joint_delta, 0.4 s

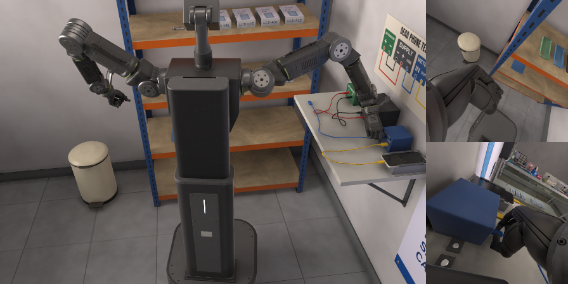R joints -42 122 -47 81 -53 50 -21, 136 -708 26, -2 -26 -96, -100 2 2, 0, tips 13 31 89, 15 48 91, 6 38 52, -8 36 47, -18 35 43. L joints 14 136 -72 134 31 17 152, 273 396 112, 25 -78 -57, -53 -60 60, 0, tips 18 -37 68, 15 -40 105, 5 -37 63, -8 -33 56, -19 -32 50. Torso joints 713. Base. Camera -1220 -173 1026, 79 10 -60, 9 -99 -4

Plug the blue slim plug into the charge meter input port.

R513509474529452441458500t508521486i506478482m500500500r500500500l500500500 L501501500502500498500500t500500500i500500500m500500500r500500500l500500501 B500500500
